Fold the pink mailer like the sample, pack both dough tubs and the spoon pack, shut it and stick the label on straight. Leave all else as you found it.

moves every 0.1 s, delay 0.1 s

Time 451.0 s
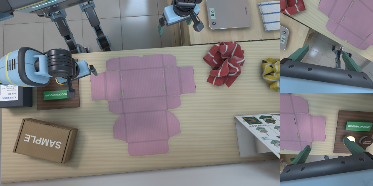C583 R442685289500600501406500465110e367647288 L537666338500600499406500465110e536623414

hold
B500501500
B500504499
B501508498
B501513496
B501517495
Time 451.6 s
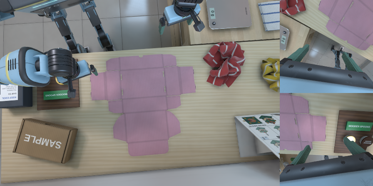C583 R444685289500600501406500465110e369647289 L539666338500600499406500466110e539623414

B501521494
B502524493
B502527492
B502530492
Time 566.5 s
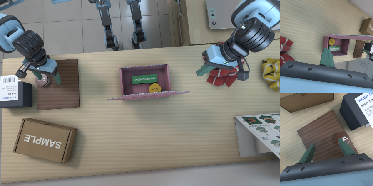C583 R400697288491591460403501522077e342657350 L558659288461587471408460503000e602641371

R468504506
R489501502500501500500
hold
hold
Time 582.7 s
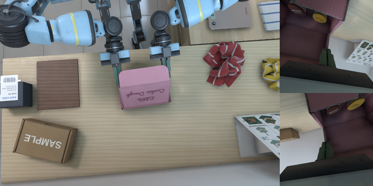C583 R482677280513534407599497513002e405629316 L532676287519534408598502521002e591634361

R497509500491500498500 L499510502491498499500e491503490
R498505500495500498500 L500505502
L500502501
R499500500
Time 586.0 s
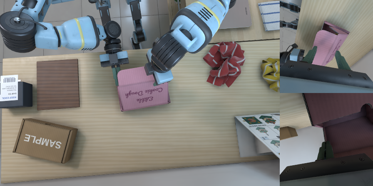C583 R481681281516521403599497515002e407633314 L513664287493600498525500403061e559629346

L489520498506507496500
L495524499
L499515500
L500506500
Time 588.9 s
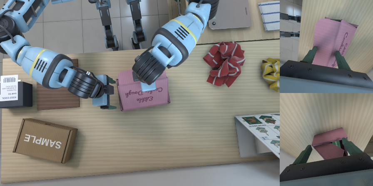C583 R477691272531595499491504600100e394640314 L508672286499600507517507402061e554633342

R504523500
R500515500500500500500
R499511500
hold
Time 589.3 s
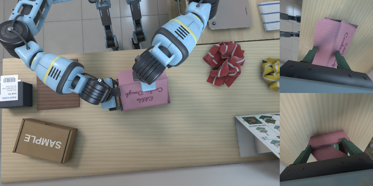C583 R479696272526596505483500599100e400643312 L508672286499600506517506402061e554633342

hold
hold
L499507502495500499505
L499514506489501498509e522493508
L499518507487501498500
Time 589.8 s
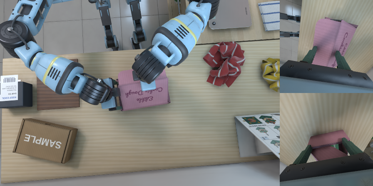C583 R479696272527596505483500599100e400643312 L508673286500600503517503401062e555632343

L500518504488500499500
L500517500488500499500
L501514497488500499500
L501513494490500499500
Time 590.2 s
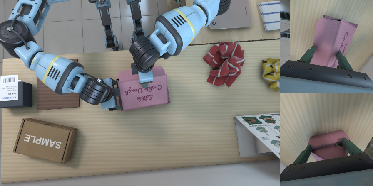C583 R479696272527596505483500599100e400643312 L508680289503599484516484403070e564630347

L501512492492500499500
L501511491495500499500
L501510490
L502509489501500500500
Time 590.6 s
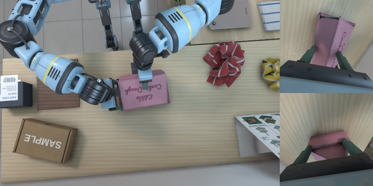C583 R479696272527596505483500599100e400643312 L508684286505596472515472405070e567631347

L502509490
L501511494497500500500
L500513498492500499497
L499510502496500499504
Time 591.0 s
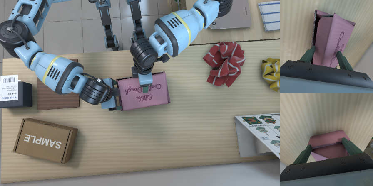C583 R479696272527596505483500599100e400643312 L508688284505595469515468406070e567633347

L499508505505500501510
L498508510513500502505
L499509512516500502500
L499510512517500502493e493506495
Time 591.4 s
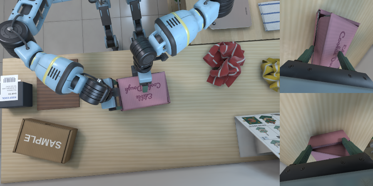C583 R479696272527596505483500599100e400643312 L508691286504596473516472405079e567634346

L499511510515500502495e492507494
L498510509514500501500
L498510509513500502500
L499506505508500501500
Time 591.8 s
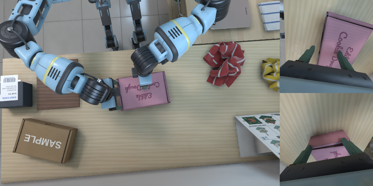C583 R479696272527596505483500599100e400643312 L507694290501600493516493402074e564637344

hold
L500502501502500500500
hold
R498508500 L500499499502500501477
R491490501 L505487491501500505500
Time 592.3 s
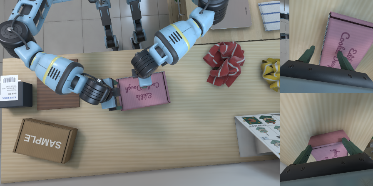C583 R479696272527596505483500598100e400643312 L507695291500600499516499401074e564639343

R481473503499500501494 L510474482499500510462
R470470506493500498500e465483515 L519471479498500513500
R460485510489499496494e447491521 L525477480498500514475
R451495512487498495500e437500527 L531486480498500513500
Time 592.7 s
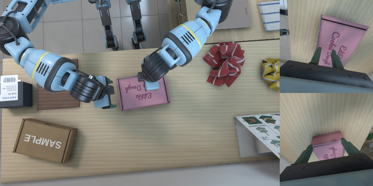C583 R472688273527596501483503598094e392638315 L512687285488599498516500401031e568639345

R448497512487498495494e438506531 L534492480498500512483
R447497514488499495500e440511536 L536496481498499512500
R448496514488499495495e444516540 L534495483498499512500
R448497514488499495500e448520544 L522497490499500507500
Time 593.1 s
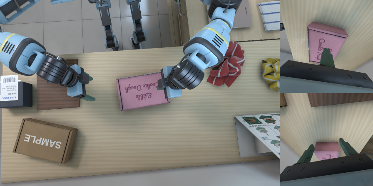C583 R447686278536592482482526595078e359642332 L528682277467594494517499401000e579645349

R448497513488498495495 L507499496
R447498513488498495500 L499500499500500500500
R446498513488499495494
R447497513488499495500
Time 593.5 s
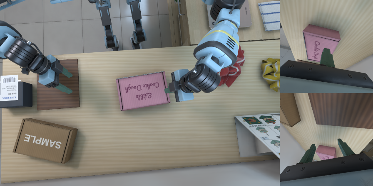C583 R424685284544583466483545588067e340655354 L532682275463593493516500401000e580645349

R448497513488499496495
R447498514488499496500
R447498514488499495495
R447498513488499495500
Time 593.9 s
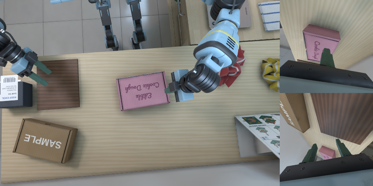C583 R404683288550574454485560579062e332666373 L532682275463593493517500401000e580645349

R447497513488498495494
R447497513488498495500
R447497513488499495494e505516541
R447497513488499495500e507516534
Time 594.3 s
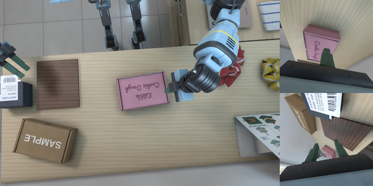C583 R381682293556560443489574566051e331678394 L532682275463593493517499401000e580645349

R447497513487498495495e507516525
R447497513487498495500e506511519 L500500500
R449499512489499496500
R469498508492499498500
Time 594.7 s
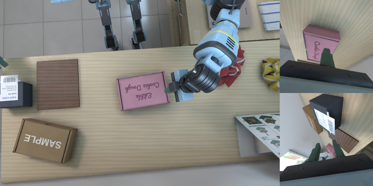C583 R358681299562543434495586551040e334684407 L532682275463593493517500401000e580646349

R490500502
R500500499500500500500
hold
hold
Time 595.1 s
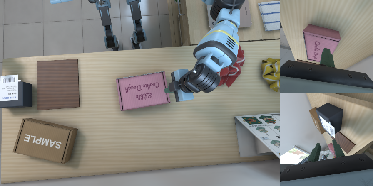C583 R349680300563537432496589545040e335686408 L532682275463593493517500401000e580645349

hold
hold
R503514493e499494502
R506528487e498492500
R507529484e498497495
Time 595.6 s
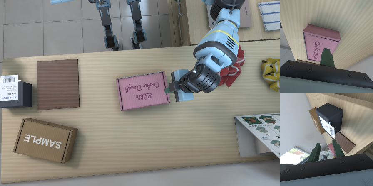C583 R350682299563537432496589545040e334685408 L532682275463593493517499401000e580645349

R507520484e498500491
R507511483e498500490
R508506484
R505502490
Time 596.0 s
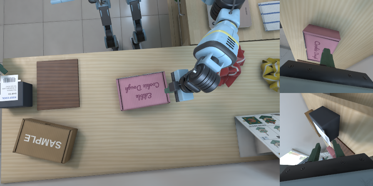C583 R353692292563537432497589545040e333684405 L532681275463593493517499401000e580645349

hold
R500500500
R500500500500501500460
hold
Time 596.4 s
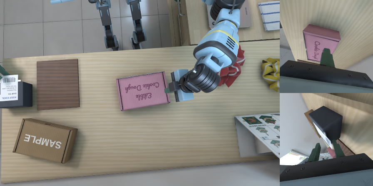C583 R354692290563537432497589545039e333683403 L532682275463593493517500401000e580645349

R500500500500500500500
hold
hold
hold
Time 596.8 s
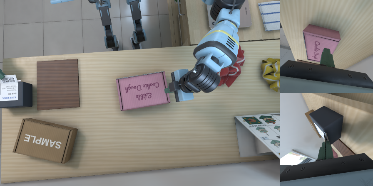C583 R354692290563537431497589545000e333683403 L532682275463593493517500401000e580645349

hold
hold
R500488501
R501473500
R502460498
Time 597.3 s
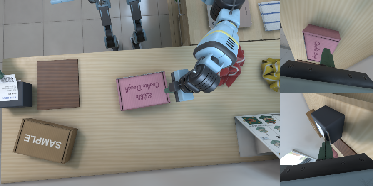C583 R354688289563537432497589545000e333683403 L532682275463593493517500401000e580645349

R507457495
R523466492e497492487
R540480491500499500500
R549491491
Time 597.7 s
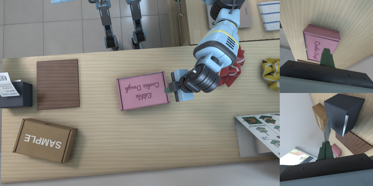C583 R361673287563537432496589546000e331678398 L532682275463593493517500401000e580645349

R552499492500499500500
R553501492
R552501493499499500500e499493483
R553501493
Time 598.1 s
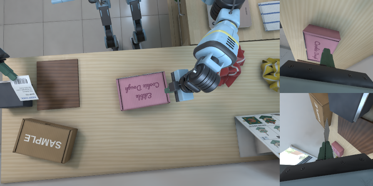C583 R384672284564538433496589546000e331674394 L532682275463593493517499401000e580645349

R552501493500499500500
R553502494
R552501495500499499500
R552502496
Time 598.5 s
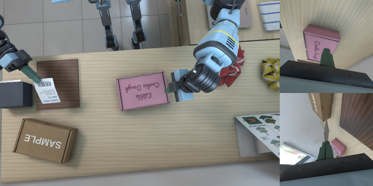C583 R410673282565537434495589545000e331668381 L532682275463593493517499401000e580646349

R553502496500499500500
R553501496
R553500496
R552502497500499499500e516489454
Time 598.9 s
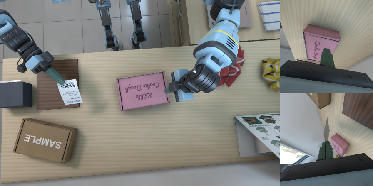C583 R433674281566538435494589546000e335663363 L532682275463593493517500401000e580646349

R552502498e520487454 Le500498501
R553501498500499500500
R553501498
R552501499499499500500
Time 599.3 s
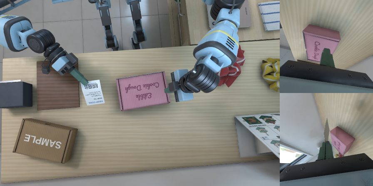C583 R456674280567538436493589545000e347659342 L532682275463593493517499401000e580645349

R552502499e537494456
R552501499500499499500
R553501499
R552502499e546498465
